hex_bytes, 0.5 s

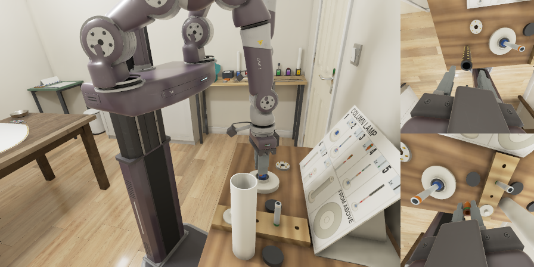R 156 404 559, 1 100 -1, 9 -1 -100, 18. L 220 314 827, -1 100 0, -56 0 -83, 54. Base. Camera 547, -4 43 90, 100 9 0

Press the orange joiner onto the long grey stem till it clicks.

9C93F756D81380C9AEFFF8008008008008008006CF800800800
